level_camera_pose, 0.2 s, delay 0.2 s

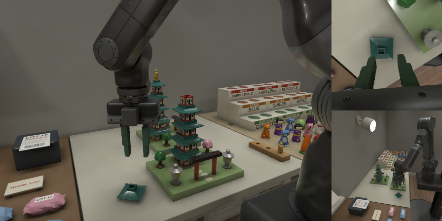R -71 223 460, 1 100 0, 99 -1 -12, 33. Base. Camera 333, 0 26 96, 100 2 0
R482556365501600500599499488033 B500500500

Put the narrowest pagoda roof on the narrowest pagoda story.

R478567362500600500598500479033
